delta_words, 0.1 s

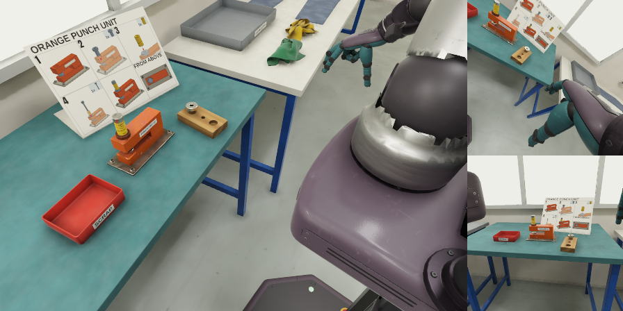R 313 430 717, 0 100 0, -79 0 62, 96, tips 15 -12 123, 24 105 124, 6 106 125, -10 39 70, -22 39 64. Camera 683, 2 72 69, 100 -2 0

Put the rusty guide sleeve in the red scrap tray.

R left 3t500507501i500492500m500493500r500501496l500500496
